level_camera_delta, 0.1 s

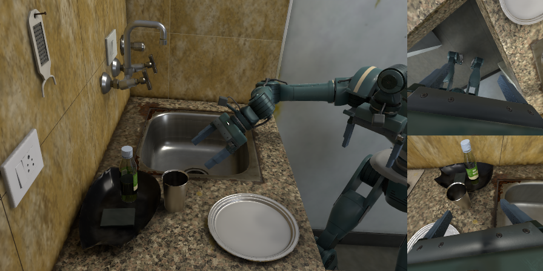R 36 559 826, -74 62 -25, -32 0 95, 110. L 470 494 774, 0 100 0, -70 0 71, 110. Camera 1554, 4 52 85, 100 -7 0

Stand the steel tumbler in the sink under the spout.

R500502497500499500500 L500500500
